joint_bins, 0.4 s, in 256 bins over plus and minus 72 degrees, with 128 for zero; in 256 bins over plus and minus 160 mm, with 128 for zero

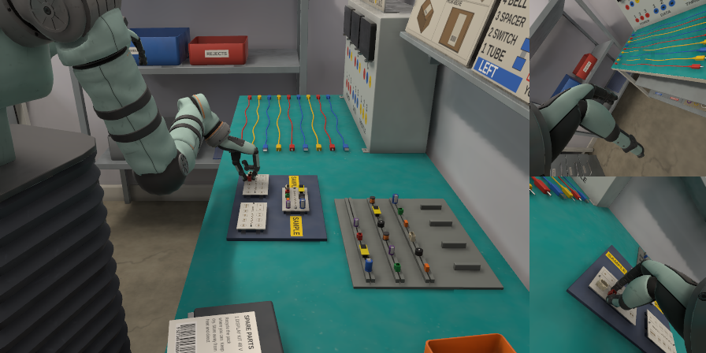R joints 16 11 -15 90 10 -119 125, 450 -300 31, 4 -11 -99, 32 -94 12, 0, tips 13 30 105, 13 50 106, 5 37 59. L joints 49 12 -22 96 53 -123 78, 554 83 255, 0 0 -100, -100 0 0, 81, tips 13 10 103, 18 -89 104, 3 -89 105. Torso joints 309. Base. Camera -493 -743 511, 84 35 -42, 38 -92 -2

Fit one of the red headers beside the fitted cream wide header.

128 128 128 128 128 128 128 8 127 123 129 127 132 129 128 128 129 128 128 128 128 128 128 128 255 128 128 128 128 128 128 128 128 128 128 128 128 128
